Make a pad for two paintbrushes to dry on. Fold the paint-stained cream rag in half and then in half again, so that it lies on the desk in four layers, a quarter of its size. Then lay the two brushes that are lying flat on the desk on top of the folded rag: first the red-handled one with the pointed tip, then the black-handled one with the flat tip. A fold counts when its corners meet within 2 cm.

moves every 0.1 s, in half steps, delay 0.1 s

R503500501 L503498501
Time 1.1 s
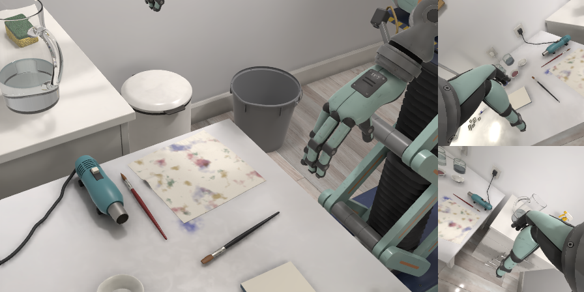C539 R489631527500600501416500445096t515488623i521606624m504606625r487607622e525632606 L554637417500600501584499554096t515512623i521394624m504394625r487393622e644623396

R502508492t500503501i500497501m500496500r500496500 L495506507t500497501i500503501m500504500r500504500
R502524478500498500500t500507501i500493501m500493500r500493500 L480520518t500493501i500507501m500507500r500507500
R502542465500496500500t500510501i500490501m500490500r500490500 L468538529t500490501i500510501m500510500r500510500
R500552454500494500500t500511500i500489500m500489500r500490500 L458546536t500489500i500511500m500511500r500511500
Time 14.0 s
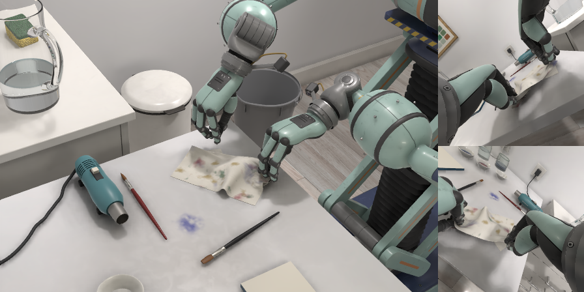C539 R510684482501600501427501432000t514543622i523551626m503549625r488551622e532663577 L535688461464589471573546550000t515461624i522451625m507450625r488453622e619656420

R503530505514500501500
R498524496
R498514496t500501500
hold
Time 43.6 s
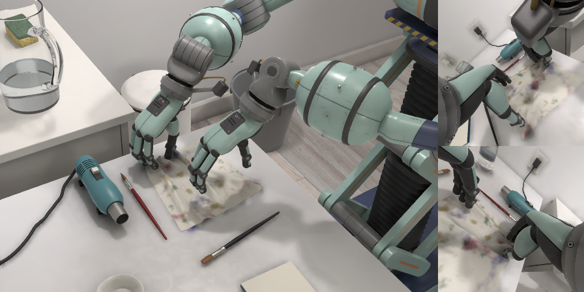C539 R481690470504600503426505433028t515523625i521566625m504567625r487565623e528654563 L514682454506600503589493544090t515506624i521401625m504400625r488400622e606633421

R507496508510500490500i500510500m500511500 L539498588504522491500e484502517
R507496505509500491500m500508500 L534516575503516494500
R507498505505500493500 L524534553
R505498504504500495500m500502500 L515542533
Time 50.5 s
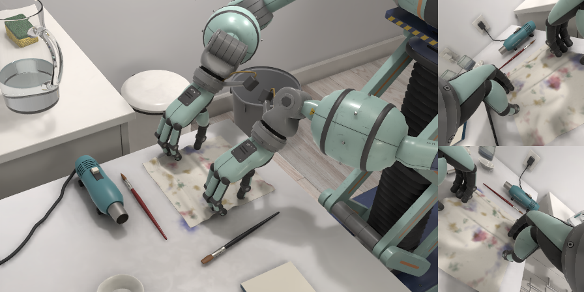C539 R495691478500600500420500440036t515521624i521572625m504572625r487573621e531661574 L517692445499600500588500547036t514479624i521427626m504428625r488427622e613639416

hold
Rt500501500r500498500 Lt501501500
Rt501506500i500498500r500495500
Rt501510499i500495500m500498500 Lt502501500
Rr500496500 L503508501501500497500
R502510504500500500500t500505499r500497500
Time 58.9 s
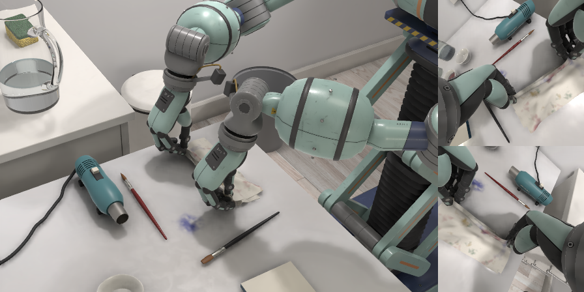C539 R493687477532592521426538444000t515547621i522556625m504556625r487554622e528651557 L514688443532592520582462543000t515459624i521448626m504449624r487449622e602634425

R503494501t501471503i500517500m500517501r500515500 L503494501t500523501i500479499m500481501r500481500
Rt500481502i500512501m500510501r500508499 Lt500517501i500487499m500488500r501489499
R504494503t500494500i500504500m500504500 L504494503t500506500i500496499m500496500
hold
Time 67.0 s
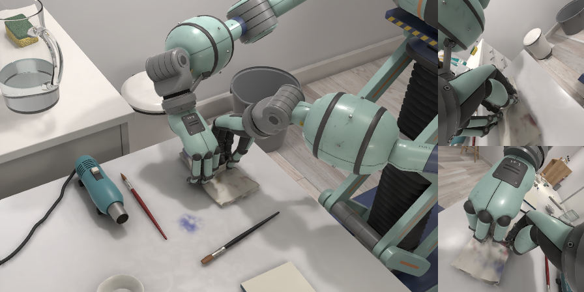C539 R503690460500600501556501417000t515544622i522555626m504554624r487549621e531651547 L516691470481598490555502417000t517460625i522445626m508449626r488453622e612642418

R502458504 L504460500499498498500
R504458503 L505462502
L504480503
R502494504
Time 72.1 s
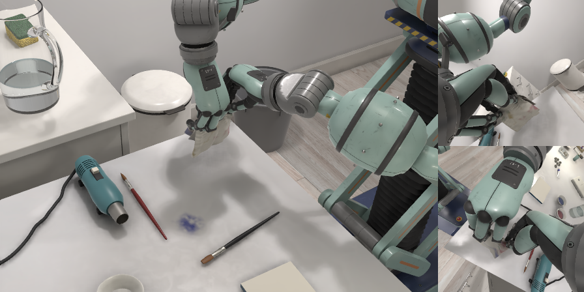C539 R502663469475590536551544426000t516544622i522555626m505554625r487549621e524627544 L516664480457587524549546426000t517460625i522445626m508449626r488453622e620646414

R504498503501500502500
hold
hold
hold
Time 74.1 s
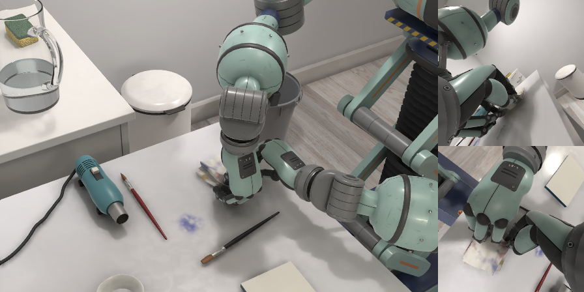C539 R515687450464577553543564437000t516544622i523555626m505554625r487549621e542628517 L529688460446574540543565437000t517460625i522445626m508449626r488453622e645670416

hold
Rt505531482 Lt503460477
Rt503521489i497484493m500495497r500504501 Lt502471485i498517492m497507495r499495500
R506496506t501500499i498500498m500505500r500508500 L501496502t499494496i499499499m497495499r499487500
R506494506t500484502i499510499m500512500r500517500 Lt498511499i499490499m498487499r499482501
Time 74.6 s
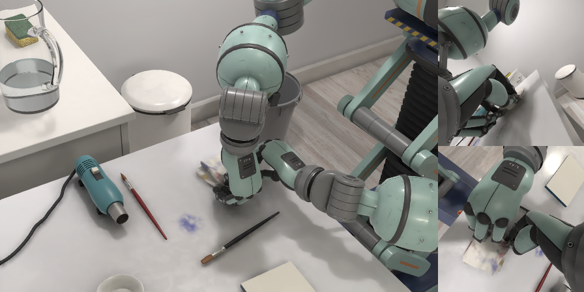C539 R515687450464577553543564437000t515544622i521555626m504554624r487551622e541628517 L529688460447575540543565437000t518460625i524445626m507449626r487451622e645669416

Rt500481503i500512500m500513501r500515500 L503494501t497515500i498488499m498486500r500488500
R503494505t500481503i500512501m500510501r500510500 Lt498518501i498488499m498486500r501491499
Rt500492501i500505501m500504501r500504500 Lt499508501i499495500m499494501
R506494506t500499500 L502496504t500502500m500498500
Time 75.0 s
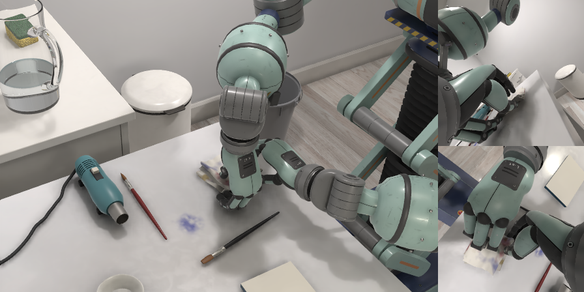C539 R515687450464577553543564437024t515528624i521567625m504566625r487566622e542628517 L529688460447575540543565437023t515472624i522434625m504435625r487436622e645669416

R507494505497500499500i500499500m500499500 L503494501
R512484496490500494500 L509484491490500494500t501498500i500501500
R516474487483500489500 L516472483482500487500t500499500
R513458491478500485500e490486507 L514452483478500485500
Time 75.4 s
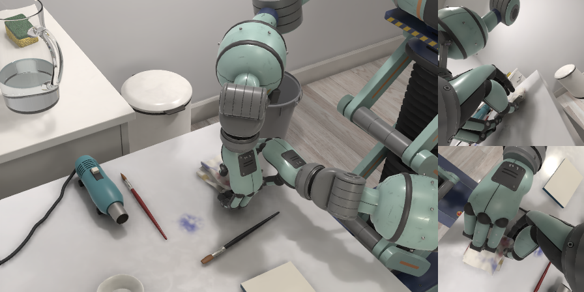C539 R516685448467580549545560434026t515527624i521567626m504567625r487567622e540627519 L530686459449578536545560434026t515474624i521433625m504433625r487433621e645664412

R508446498474500482500e478484523 L510440490475500484500
R496448514474500482500 L506444494474500482500
R486462525474500482500 L507458496474500482500
R480472531474502482500 L508468493474500482500
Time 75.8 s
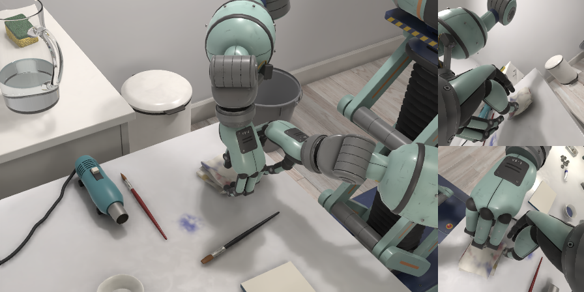C539 R517676447475590535551543426025t515527624i521567626m504567625r487567622e534625526 L532677456458588523550544426025t515473624i521433625m504433625r488433621e642653406

R481478533473502480500 L509476491474500482500
R481482536474500482500 L510480493474500482500e460452497
R477484537474500482500 L510480493474500482500
R479482536474500482500 L510480493474500482500
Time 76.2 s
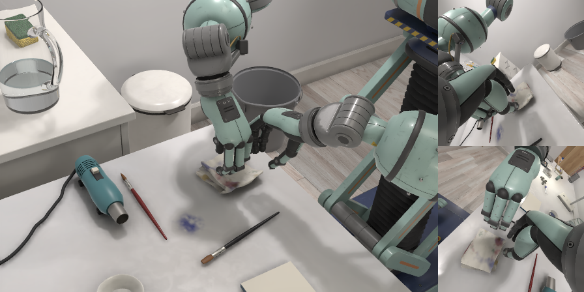C539 R513672453488598517555520419025t515527624i521567626m504567625r487567622e526630541 L534672453470595505555521419025t515473624i521433625m504433625r488433621e636641403

R481484536477500483500 L510484493477500483500
R489490522485500490500 L508490493485500490500
hold
R504498503
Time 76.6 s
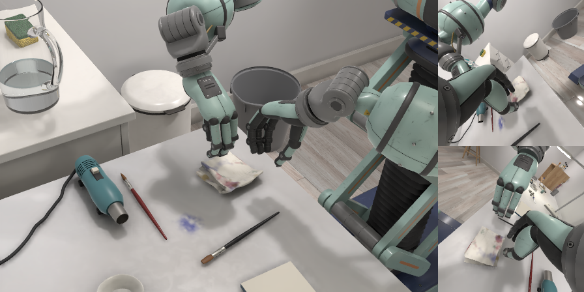C539 R509669459499600500557501418025t515527624i521567626m504567625r487567622e523634552 L535669451481598490556502417025t515473624i521433625m504433625r487433621e631634403

hold
L502498504
hold
hold
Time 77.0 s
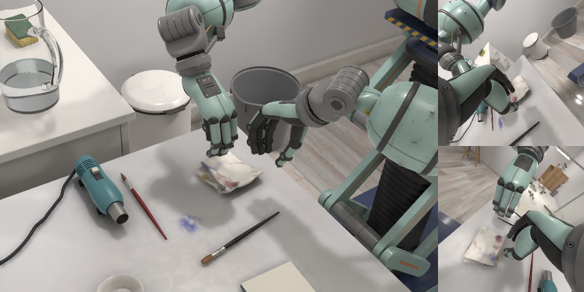C539 R509669459499600500557501418025t515527624i521567626m504567625r487567622e523635552 L536669451481598490556502417025t515473624i521433625m504433625r487433621e631634403

R505496502
hold
hold
R502498504
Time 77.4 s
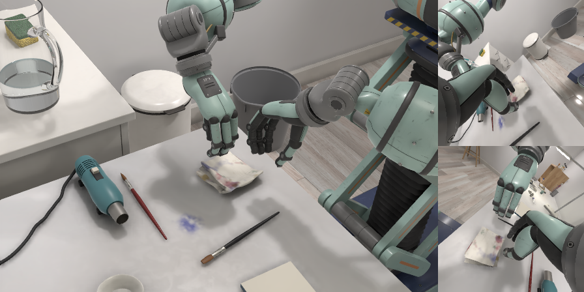C539 R509669459499600500557501418025t515527624i521567626m504567625r487567622e523634552 L535669451481598490556502417025t515473624i521433625m504433625r487433621e631634403

hold
R501500502498502496500 L495500512497500499500
R500504500496502493500 L483504527492498498500
R498510501494500489500 L469510548486496496500
R496514500492500486500 L456512562481494494500
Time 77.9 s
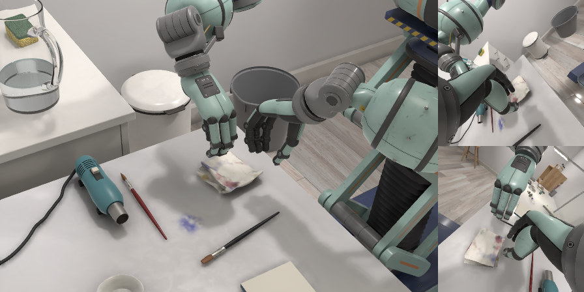C539 R509669459502600499556498417025t515527624i521567626m504567625r487567622e523635552 L534670453482597487556499417025t515473624i521433625m504433625r488433621e628633404

R496516500491502482500 L450516572478494494500
R495518498490502481500 L444516582477494494500
R497522499489502483500 L448524576478494494500e411486575
R500530500492502489500 L459534559484496495500e432500568
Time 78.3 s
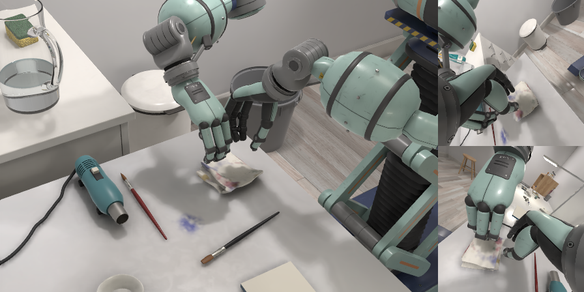C539 R508673457516598491554484418025t515527624i521567626m504567625r487567622e525641551 L522674470488595470560482422025t515473624i521433625m504433625r488433621e606630420

R503534501496500493500 L473540535490498499500e459514550
R504532500 L489540517
R505524502 L497528506
R505510504
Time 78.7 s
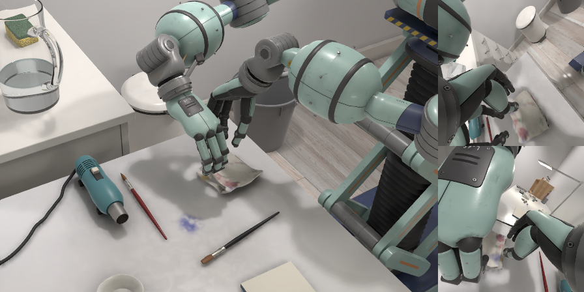C539 R508680457521597488553479418025t515527624i521567626m504567625r487567622e526643550 L517681476490593463561476424025t515473624i521433625m504433625r488433621e601631426

hold
hold
hold
hold
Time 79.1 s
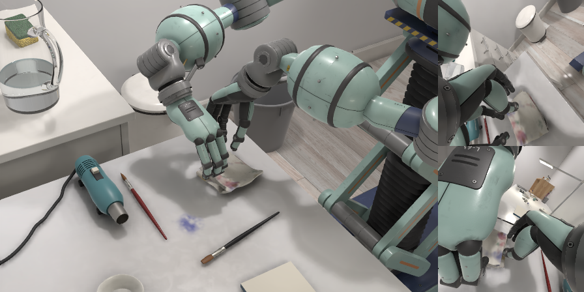C539 R508682457521597489553479418025t515527624i521567626m504567625r487567622e527644550 L516683476490593464561477424025t515473624i521433625m504433625r488433621e601632426

hold
R503498501
hold
hold
hold
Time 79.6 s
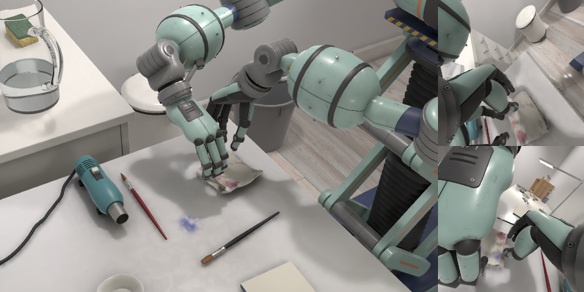C539 R507682457520597489553479418025t515527624i521567626m504567625r487567622e527644550 L516683476490593464561477424025t515473624i521433625m504433625r488433621e601632426

R505510504 L504514500
R506524506 L504528500
R506530503 L506532499
R506524503 L505526502
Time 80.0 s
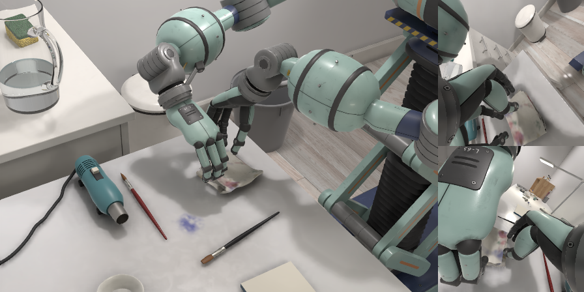C539 R508684457520597489553479418025t515527624i521567626m504567625r487567622e527645550 L517686476490593464561477424025t515473624i521433625m504433625r488433621e601634426

R505512504 L505514502498500501500
hold
hold
hold
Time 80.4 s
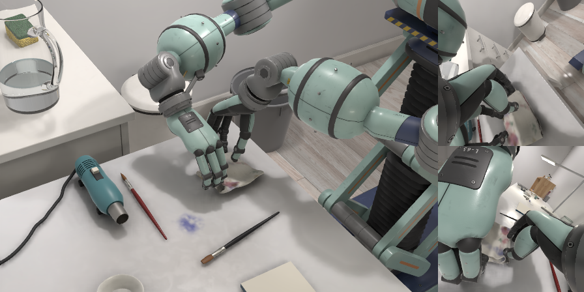C539 R508688457521597489553479418025t515527624i521567626m504567625r487567622e528647550 L517690476490592463561477424025t515473624i521433625m504433625r488433621e602636426

hold
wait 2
R505500504 L503502501
R505502504 L503504501
R504504503 L503504501
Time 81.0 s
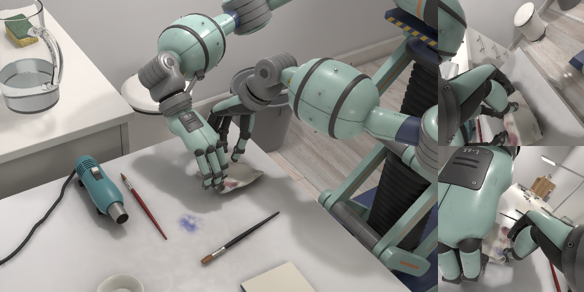C539 R508688457520597489553479418025t515527624i521567626m504567625r487567622e528647550 L517690476490592463561477424025t515473624i521433625m504433625r488433621e602636426

R504502503 L503504501
R504502503 L503504501
R504504503 L503504501500500500500
Li500499501
hold
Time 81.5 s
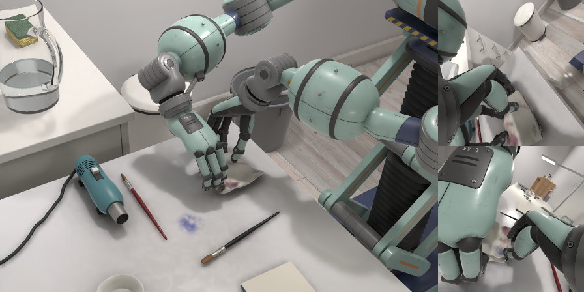C539 R508689457520597489553479418025t515528624i521567626m504567625r487567622e528647549 L517691476489592464561477424025t515473624i521434625m504433625r488433621e602637426

hold
L506504499
Rt499498501 L508504498i501497500
L511504499
L512506498
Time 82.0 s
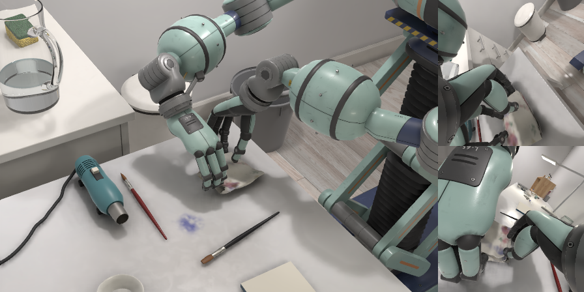C539 R508689457520597489553479418025t515528624i521567626m504567625r487567622e528647549 L517690476489592464561477424025t515473624i521434625m504433625r488433621e602637426

Rt499498500 L512504498i501497501
L512506498
L511506499
L509506500
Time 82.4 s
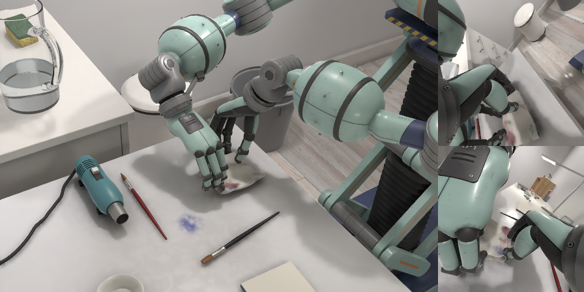C539 R508689457520597489553479418025t515527624i521567626m504567625r487567622e528647549 L519690475489592464561478424025t515473624i521433625m504433625r488433621e604637424

hold
hold
R505494504 L505492502
R504484503t498498500 L504474500
R500470504 L507452492502498499500i500500501
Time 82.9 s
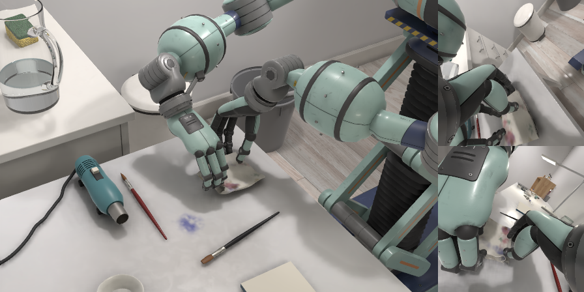C539 R508688457520597489553479418026t515526624i521567626m504567625r487567622e528647550 L520689475489593464561477424026t515473624i522431626m504433625r488433621e604636424

R498462505t500500501 L518442479504494500500i499502500
R495464507t501501500 L537442455511490499500
R491472509 L552448431515486499500
R487474509 L558448419517484498500
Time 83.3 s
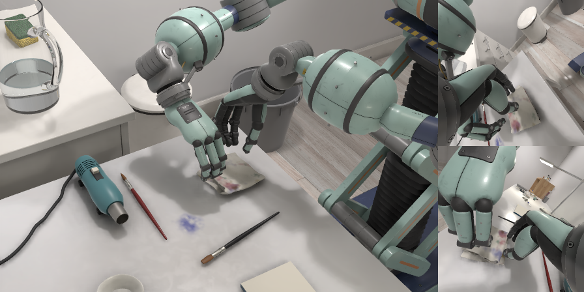C539 R507682458520597489553479418026t514526625i521567626m504567625r487567622e527645550 L523679470491594467564480426025t515473624i521433626m504433625r488433621e608633419

R488474511 L559450420517484498500
R491474512 L553454426517484498500e565488456
R491476512 L549460435514486497500e556486465
R493480508 L540466447511490499500
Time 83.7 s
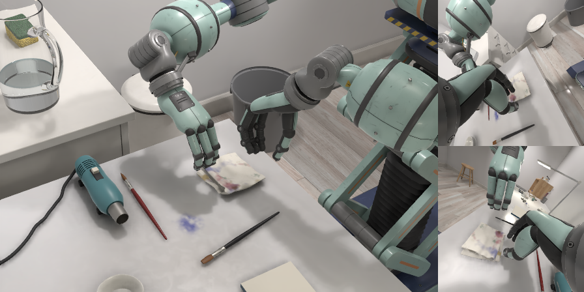C539 R503677460520597489553479418026t515527624i521567626m504567625r487567622e526642550 L535669453496598478572488432025t515473624i521433626m504433625r488433621e624630405

R495486507 L531474461508492498500
L518486479
L506494494502498499500
L501498502
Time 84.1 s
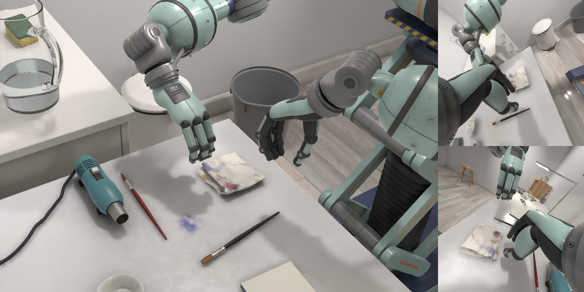C539 R501675460521597488553479418026t515527624i521567626m504567625r487567622e525640550 L541664444498599484576492435025t515473624i521433626m504433625r488433621e633628401

hold
R505498504498504501500
R500502509495520503500
R498506517491536505500
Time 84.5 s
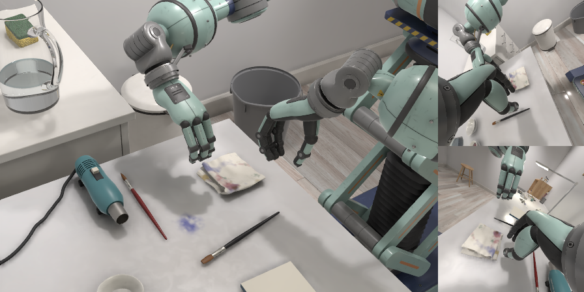C539 R501675460520597488553479418026t515527624i521567626m504567625r487567622e525640551 L541664444498599485576492436025t515473624i521433626m504433625r488433621e633628401

R499508523487546505500
R500508525484550504500e502536583
R502508524484550504500
R502508521486548503500
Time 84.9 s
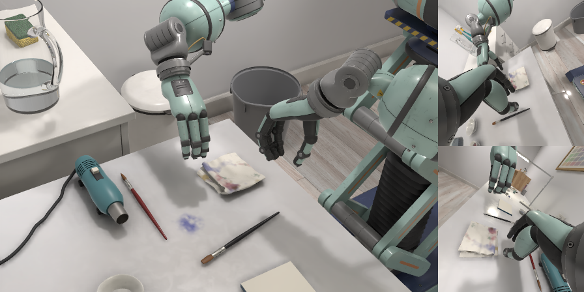C539 R500677464511596475525473407026t515527624i521567626m504567625r487567622e525649570 L541664444498599485576492436025t515473624i521433626m504433625r488433621e633628401

R502510521486550503500
R502510521486550503500
R504508520486548503500
R505508518486546503500
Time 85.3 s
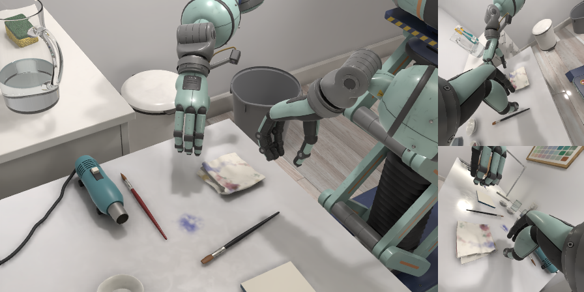C539 R499679468496593464491464407026t515527624i521567626m504567625r487567622e527653586 L541664444498599485576492436025t515473624i521433626m504433625r488433621e633628401

R502504512488532504500
R503502505495516503500
hold
R503500501
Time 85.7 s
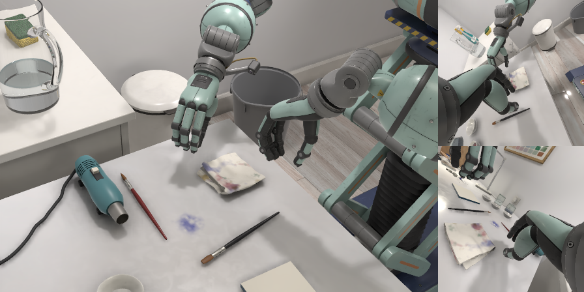C539 R499681470485590459470456415026t515527624i521567626m504567625r487567622e532660591 L541664444498599485576492436025t515473624i521433626m504433625r488433621e633628401

hold
hold
hold
R504498503
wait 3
Rt500498501i500503501m500499499
Rt500489502i499514502m500488491r501493496
Rt500475502i497527501m501481474r502480482
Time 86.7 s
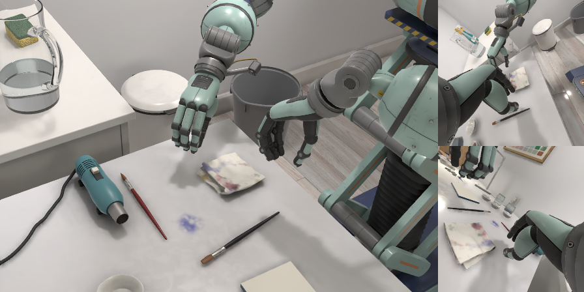C539 R499681470485590459470456415026t515526624i521568626m504566625r487567622e532660591 L541664444498599485576492436025t515473624i521433626m504433625r488433621e633628401

Rt500467499i495531498m501481461r502472462
Rt500472496i495525496m502490462r502480455
Rm501496478r500494465
Rm500497491r501500483
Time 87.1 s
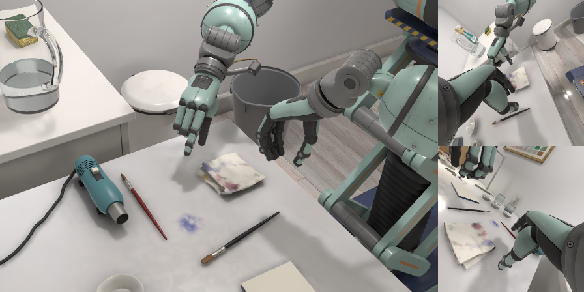C539 R499681470485590459470456415063t515495625i516601625m506545586r489539586e532660591 L541664444498599485576492436025t515473624i521433626m504433625r488433621e633628401

Rm500499495r501500494
Rr501500496
hold
hold
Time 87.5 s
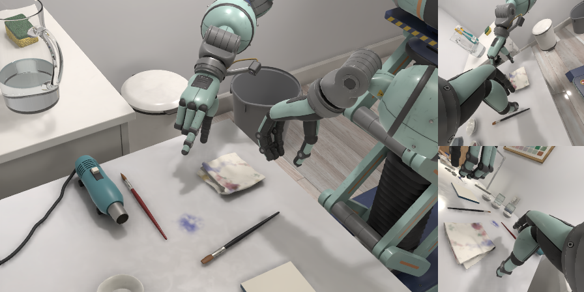C539 R499681470485590459470456415071t515488623i515605624m506543575r490539568e532660591 L541664444498599485576492436025t515473624i521433626m504433625r488433621e633628401

Lt500504501i500494501m500504498r500501500
Lt500516502i498482502m500516486r501512493
Lt500529501i496469500m501523468r502525476
Lt501532499i495469497m502519456r502526455
